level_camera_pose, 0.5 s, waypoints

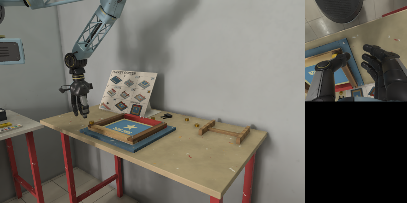R -380 340 1132, 1 100 4, -52 -3 85, 33, tips 0 -29 176, 30 28 178, 0 27 178, -30 28 178. Camera 433, -1 25 97, 100 2 0
R405585533501600504448497585033t500500500i500500500m500500500r500500500

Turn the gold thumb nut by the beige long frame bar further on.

R419591520499600502444498583033
